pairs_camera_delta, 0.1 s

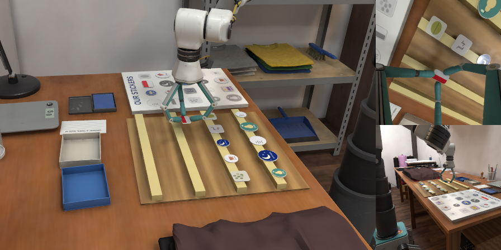R -10 2 1204, -6 87 50, 24 49 -84, 25, tips 0 -16 165, 18 9 167, -17 9 167. Base. Camera 636, 6 -86 -50

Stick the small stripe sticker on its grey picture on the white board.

position x=-11 y=-33 z=+57 rotation rx=+0.3 ry=-0.1 rz=-0.5 grip=-15 thumb thumb_x=+0 thumb_y=+1 thumb_z=+0 index index_x=-5 index_y=-2 index_z=-2 middle middle_x=+6 middle_y=-2 middle_z=-2 | base forward=+0 left=+0 turn_left=+0.0
